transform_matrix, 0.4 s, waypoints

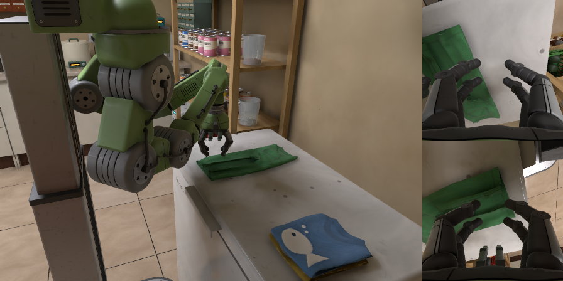R 365 83 87, 3 5 -100, -94 33 -1, 40, tips 19 -28 147, 18 28 146, -18 28 146, -18 -28 147. L 414 215 88, 2 4 -100, 25 97 5, 40, tips 18 28 147, 18 -28 147, -18 -27 147, -18 28 147. Base. Camera 3 -798 560, 33 85 -42, 93 -36 1
right matrix: -0.334 -0.942 0.028 0.365 -0.941 0.335 0.047 0.083 -0.054 -0.011 -0.999 0.087; gripper: 0.040; thumb: 0.019 -0.028 0.147; index: 0.018 0.028 0.146; middle: -0.018 0.028 0.146; ring: -0.018 -0.028 0.147
left matrix: -0.967 0.255 0.022 0.414 0.256 0.966 0.044 0.215 -0.010 0.048 -0.999 0.088; gripper: 0.040; thumb: 0.018 0.028 0.147; index: 0.018 -0.028 0.147; middle: -0.018 -0.027 0.147; ring: -0.018 0.028 0.147
base: 0.000 0.000 0.000

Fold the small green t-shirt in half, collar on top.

right matrix: -0.186 -0.982 0.033 0.358 -0.980 0.188 0.062 0.067 -0.067 -0.020 -0.998 0.081
left matrix: -0.768 0.639 0.046 0.383 0.639 0.769 0.000 0.184 -0.035 0.030 -0.999 0.082; middle: -0.018 -0.028 0.147
